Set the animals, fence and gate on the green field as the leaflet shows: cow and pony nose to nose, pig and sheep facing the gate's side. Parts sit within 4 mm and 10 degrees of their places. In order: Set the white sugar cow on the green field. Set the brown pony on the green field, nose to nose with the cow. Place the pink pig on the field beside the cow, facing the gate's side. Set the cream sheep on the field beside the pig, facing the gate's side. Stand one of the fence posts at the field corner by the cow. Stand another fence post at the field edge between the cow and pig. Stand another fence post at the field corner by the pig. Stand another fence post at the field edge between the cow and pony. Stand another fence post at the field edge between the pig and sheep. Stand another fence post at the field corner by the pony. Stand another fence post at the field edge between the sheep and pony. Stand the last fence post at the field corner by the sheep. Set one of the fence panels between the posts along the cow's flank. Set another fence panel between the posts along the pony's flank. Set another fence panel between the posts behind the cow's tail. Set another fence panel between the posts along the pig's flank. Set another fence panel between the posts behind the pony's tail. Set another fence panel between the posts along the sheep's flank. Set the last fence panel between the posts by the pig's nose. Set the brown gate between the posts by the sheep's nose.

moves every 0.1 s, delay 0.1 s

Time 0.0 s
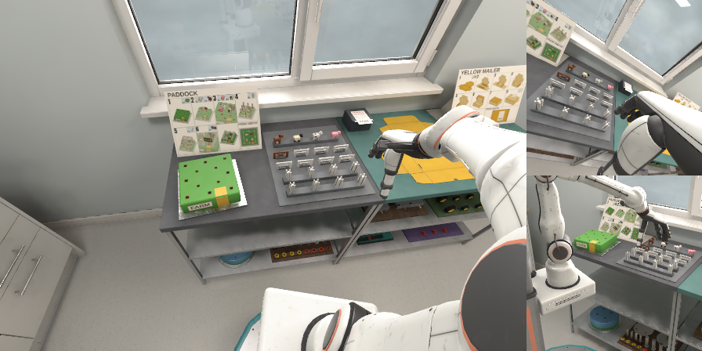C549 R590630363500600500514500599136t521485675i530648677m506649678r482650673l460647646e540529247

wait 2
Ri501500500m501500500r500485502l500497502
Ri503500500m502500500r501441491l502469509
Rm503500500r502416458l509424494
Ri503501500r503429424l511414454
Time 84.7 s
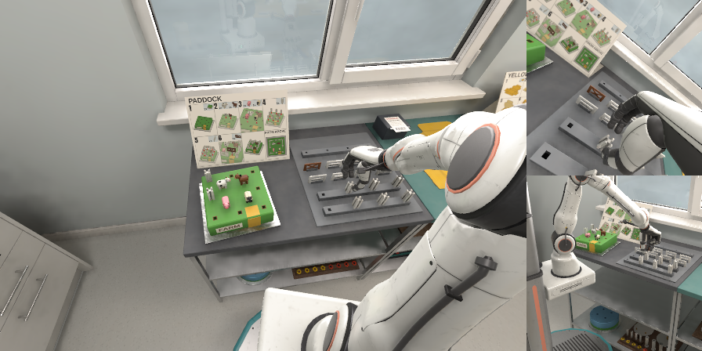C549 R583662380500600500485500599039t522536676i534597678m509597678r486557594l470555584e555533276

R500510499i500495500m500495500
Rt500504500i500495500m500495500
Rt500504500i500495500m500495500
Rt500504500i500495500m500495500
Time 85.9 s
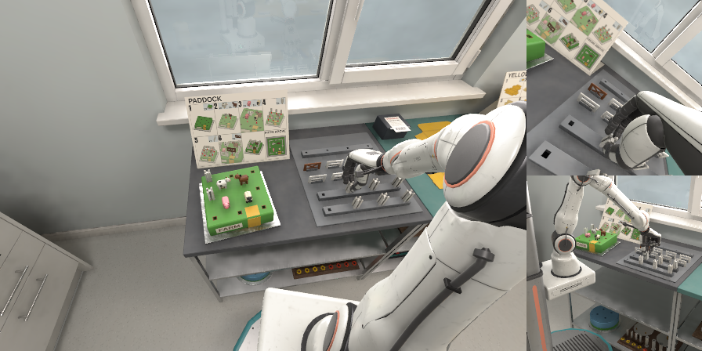C549 R583662380500600500485500599016t522545677i534582678m509582678r486557593l470555584e556534276

R493465498i499496499m500495498r500500496l501501496
R479467493i499494498m500494497r500500496l501501496
R464473488r500500496l501501496
R455482486499499500500r500500496
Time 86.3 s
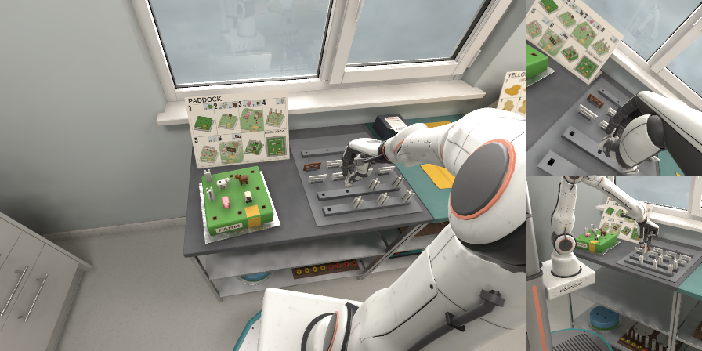C549 R576650378500600501485500599014t522547677i534582678m509581678r486557589l470557579e551531269

R453488486499498500500m500494498r499501496l500501497
R452491485500498501500r499501496l500501497
R452491485500498501500
R451492484500497501500r500501496l500501497
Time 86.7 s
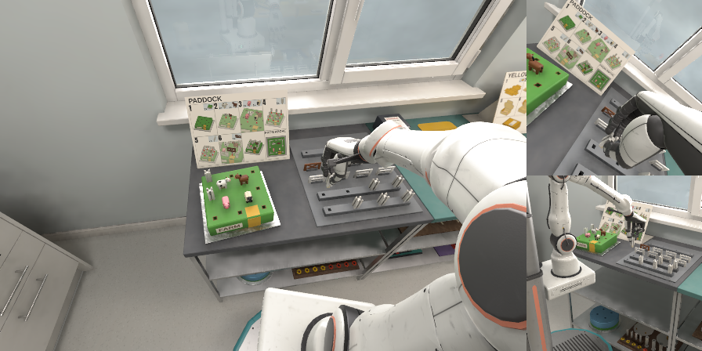C549 R553644371501600500483500598014t522546677i534581678m509581678r486558583l470558575e543529252

R451492485
R452492485500498501500
R451491485500498501500r499502499l500501499
R452492484500498502500
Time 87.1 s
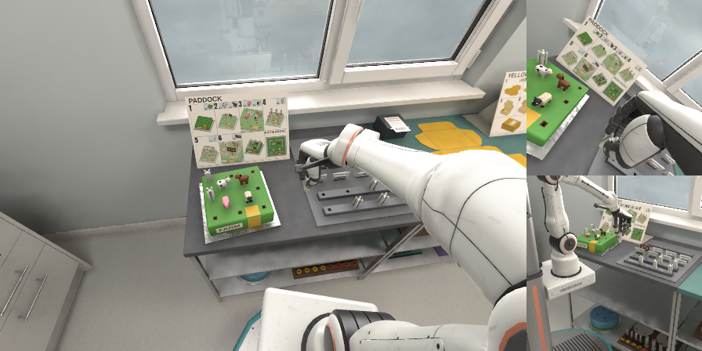C549 R535642365501600501480499598014t522546677i534581678m509581678r486558580l469559573e543530243

R451492485500497502500
R451492485r500502499
R450492485499498501500
R451492484499497502500
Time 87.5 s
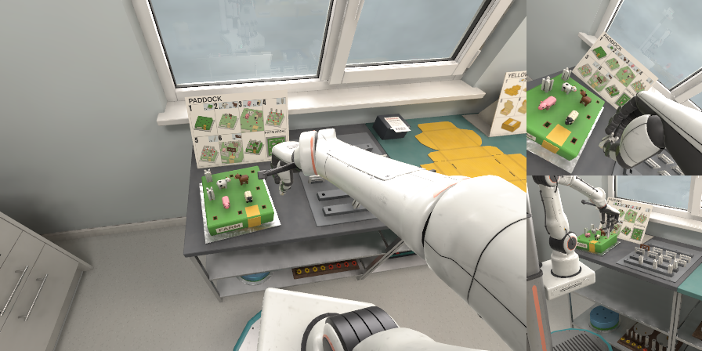C549 R511638358501600502477499597014t522546677i534581678m509581678r486561579l469560572e548531236

R450492484
R451492485500498502500
R451493485500497501500
R452493484
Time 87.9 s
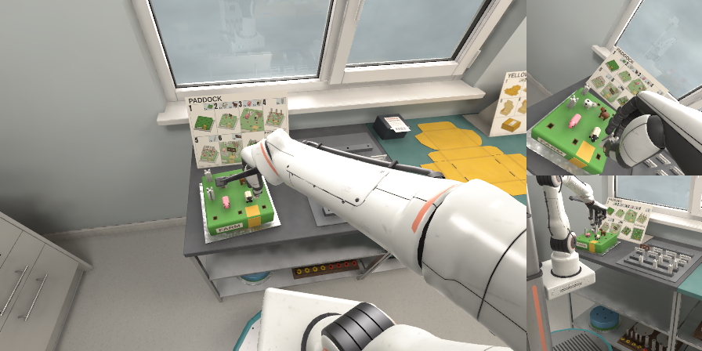C549 R489634352501600503474498596014t522546677i534581678m509581678r486561579l469560572e552531238

R452493484499498502500
R452497485499498502500
R454505486499498501500
R462518488499498501500
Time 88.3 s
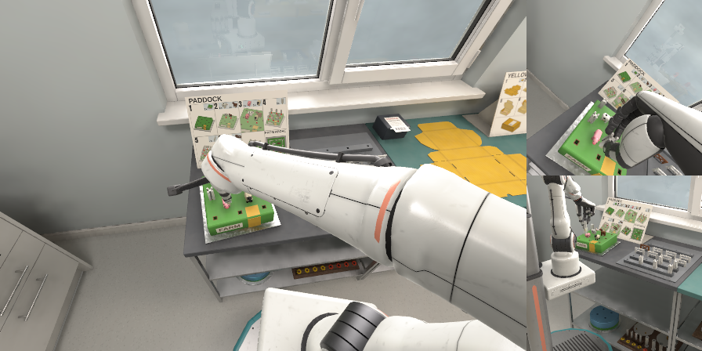C549 R470633346500600503472497596014t522546677i534581678m509581678r486561579l469560572e551530244

R473529491
R486530494
R496524497
R501513499
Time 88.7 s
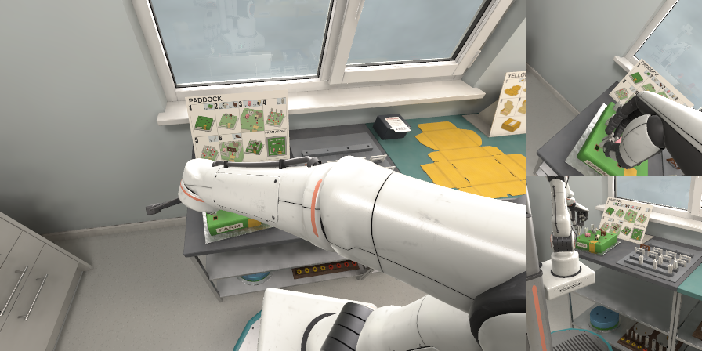C549 R460645342500600502471498596014t522546677i534581678m509581678r486561579l469560572e543529253

Rt499509498i499497499m499495498
Rt499510497i499496499
R501499500t499507498i499497499m500496498
hold
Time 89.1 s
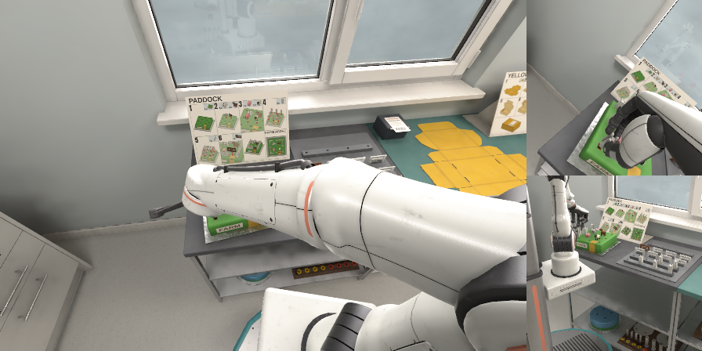C549 R460646342500600502471498596014t522547677i534582678m508581678r486561579l469560572e542529253

hold
R502500500
R502500501
hold
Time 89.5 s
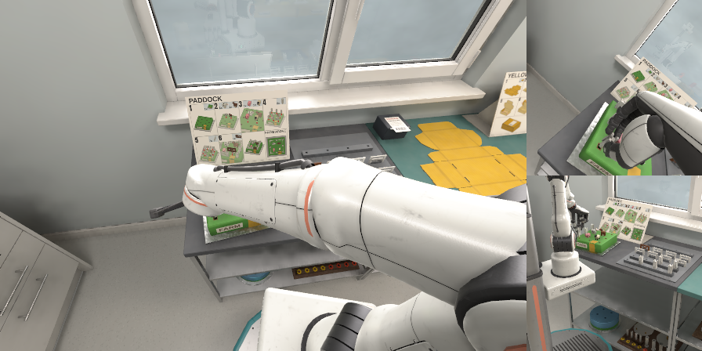C549 R460646343500600502471498596014t521546677i534581678m509581678r486561579l469560572e542529253

hold
hold
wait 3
R500501500499494499500
R500503501498489499500
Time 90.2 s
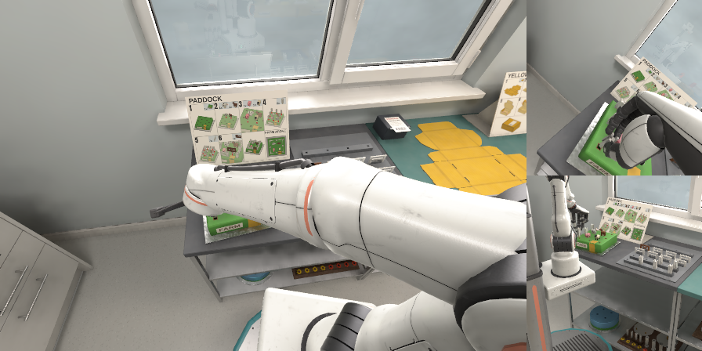C549 R460647343500600501467499594014t521546677i534581678m509581678r486561579l469560572e542529254

R501504502499492499500
R501504501500497500500t500509498m499495498
R501505499t500510497
R502506499t500507498
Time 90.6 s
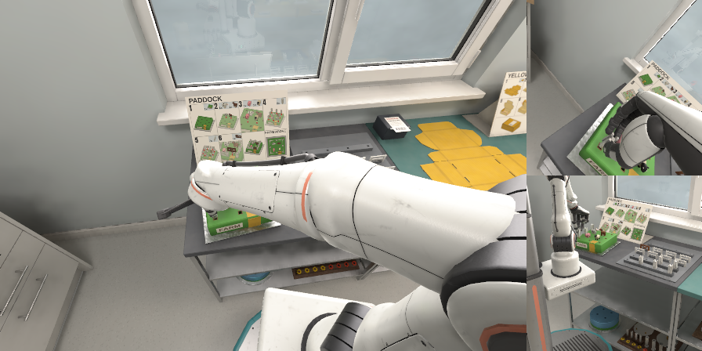C549 R460649343501600500460500592014t521546677i534582678m509581678r486561579l469560572e541529255

R501507500
R501508500
R501507500i500498499
R501504500
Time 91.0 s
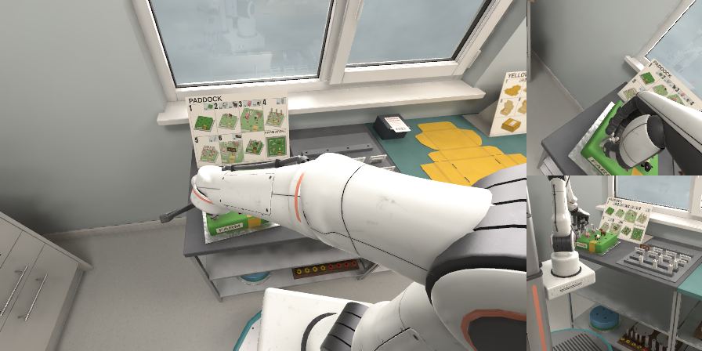C549 R460652343501600500460500592014t522546676i534581678m508581678r486561579l469560572e540529256

R501502500
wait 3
Rt500505499m500497499
R501498499t500501500i500499500m500499500
R501497499t500499500i500501500m500501500
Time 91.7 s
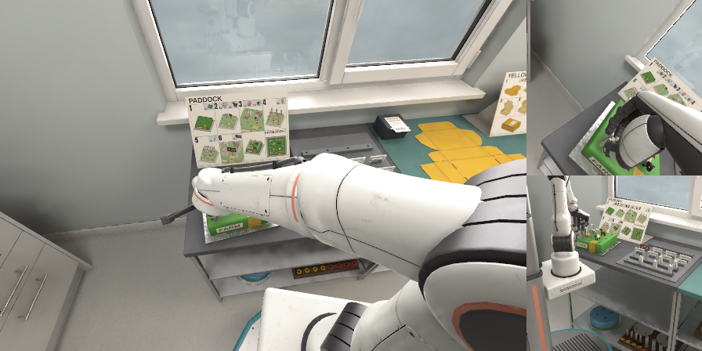C549 R460653343501600500460500592014t522546676i534581678m508581678r486561579l469560572e539529257

R501496500t500499500i500502500m500502500
R501488500t500498500i500503500m500502500
R503479500t500497500i500503500m500503500
R515474502t500494500i500508500m500509500r500499502l500499502
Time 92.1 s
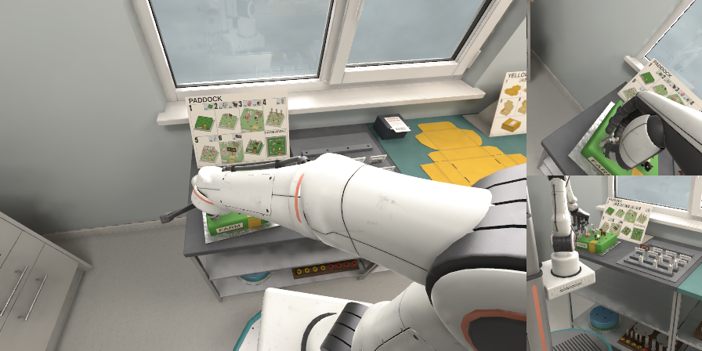C549 R460650343501600500460500592019t521544677i534584678m509584679r486561579l469560572e542529254

R529477504t500489500i500513500m500514499r500495505l501496504
R542488506500501500500t500488500i500515501m500515500r500499507l500498506
R549498508500502500500t500493500m500510500r500499505l501497505
R553504508500503500500r500500503l501499507
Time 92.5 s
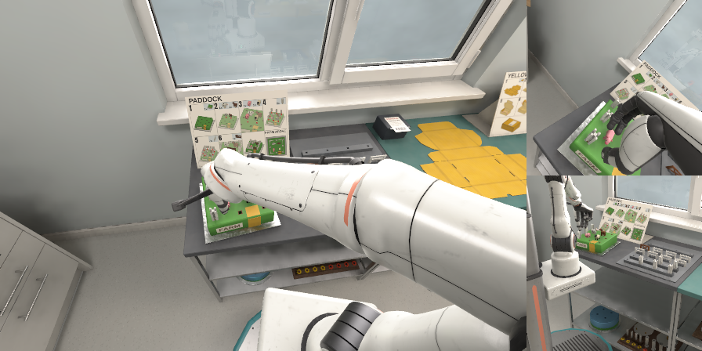C549 R474642345500600501461499592045t521532677i534599678m509599678r486558585l469557577e550530244

R553505508500504499500r500501505l501499506
R554506508500504499500r500501505l500501504
R554506509500504499500r500500503l501500502
R554506508500504498500r500499502l501500501
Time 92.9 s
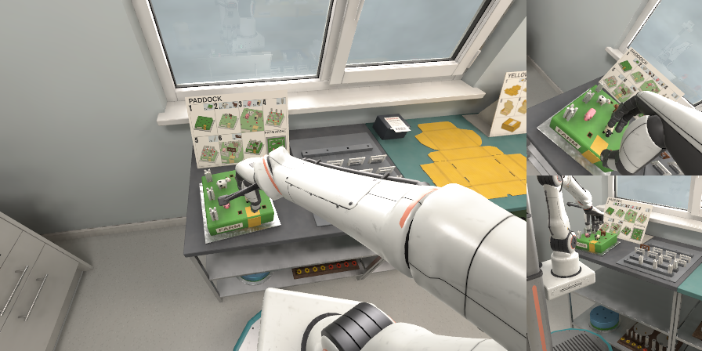C549 R496645349499600500466499594049t521531677i534601679m509602678r486559591l469556584e550531236

R555506508500504498500r500499502
R555506508500504499500r500499502
R555507509500505499500
R555507508500505498500
